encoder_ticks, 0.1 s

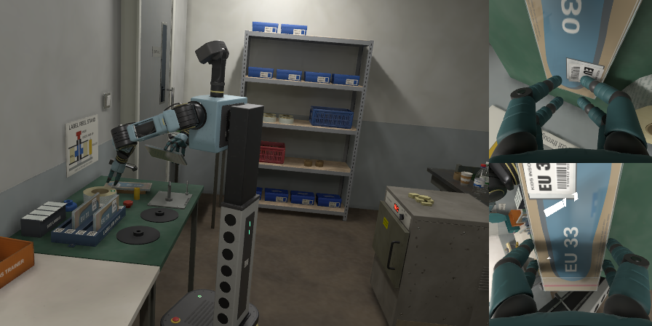R joints -5 48 -7 127 -94 76 -57, 359 -141 1011, 6 72 -69, 2 -69 -72, 100, tips 19 -58 131, 19 58 131, -19 58 131, -19 -59 132. L joints 66 22 -96 76 44 -53 16, 587 59 881, 48 -10 -87, -47 81 -35, 25, tips 19 21 130, 19 -20 131, -19 -19 131, -19 19 131. Torso joints 799. Base. Camera -783 1649 1533, 36 -90 -25, -92 -39 8
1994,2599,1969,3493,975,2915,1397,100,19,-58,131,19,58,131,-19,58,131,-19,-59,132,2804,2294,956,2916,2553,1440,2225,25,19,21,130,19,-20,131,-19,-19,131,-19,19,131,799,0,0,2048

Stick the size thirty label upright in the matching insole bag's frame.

2000,2598,1966,3490,975,2918,1399,86,19,-54,132,19,51,133,-19,51,133,-19,-52,133,2795,2287,950,2899,2543,1450,2228,42,21,40,133,19,-18,131,-19,-19,131,-19,18,131,799,0,0,2048
